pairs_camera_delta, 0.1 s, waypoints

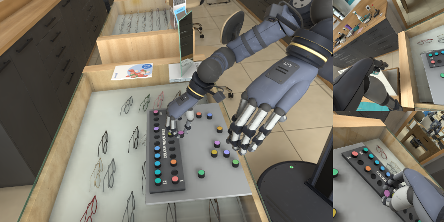R 49 69 835, 7 80 60, -95 24 -21, 15, tips 15 32 125, 24 61 126, 6 61 126, -10 41 61, -22 40 56. L 169 31 462, 9 79 61, 88 -34 32, 96, tips 15 12 123, 21 -106 124, 4 -106 125, -13 -107 122, -28 -104 102. Base. Camera 1435, -9 -79 -61

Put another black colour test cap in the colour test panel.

R: position x=-57 y=-44 z=+73 rotation rx=+0.7 ry=+2.1 rz=+2.0 grip=-14 thumb thumb_x=+0 thumb_y=+4 thumb_z=-1 index index_x=-1 index_y=-2 index_z=+0 middle middle_x=+0 middle_y=-2 middle_z=-1 ring ring_x=+0 ring_y=+0 ring_z=+1 little little_x=+1 little_y=+0 little_z=+0 | L: position x=+0 y=+0 z=+0 | base forward=+0 left=+0 turn_left=+0.0
